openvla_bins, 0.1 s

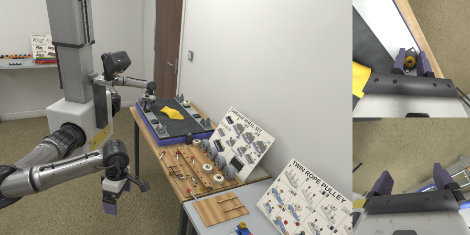R -190 264 803, -7 88 46, -23 43 -87, 94. L -230 -74 1916, -20 98 2, -95 -20 23, 29. Base. Camera 932, 7 -88 -46

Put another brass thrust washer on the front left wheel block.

128 128 128 128 128 128 255 128 128 128 128 128 128 102 128 128 128
